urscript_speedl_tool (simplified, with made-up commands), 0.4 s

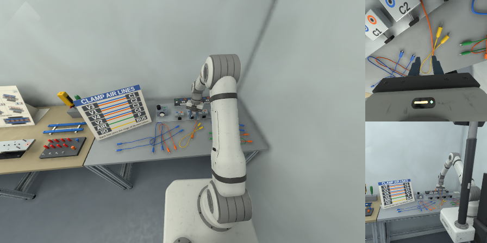R 75 648 591, -9 97 -22, 94 1 -33, 29. Base. Camera 755, 0 76 65, 100 0 0

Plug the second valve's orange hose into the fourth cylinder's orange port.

speedl(in_tool([-0.093, 0.055, 0.122, -0.05, -0.64, -0.08]), a=5)
rq_move(187)
set_base([0.000, 0.000, 0.000])
